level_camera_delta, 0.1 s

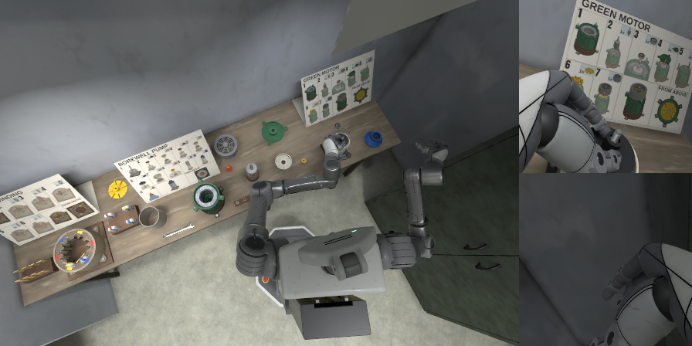R 728 1145 473, -17 64 75, 98 0 22, 34, tips 13 17 136, 17 86 137, 6 48 95, -11 43 71. L 396 1279 544, 68 57 46, 56 -1 -83, 7, tips 16 -34 134, 17 -66 135, 7 -48 68, -11 -47 60. Base. Camera 1436, -1 96 28, 100 1 0

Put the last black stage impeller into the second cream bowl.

R500500500500500500562t496475498i507525498m500558541r500500500 L500502500500500500493t501490497i501510497m500500500r500500500 B500500500
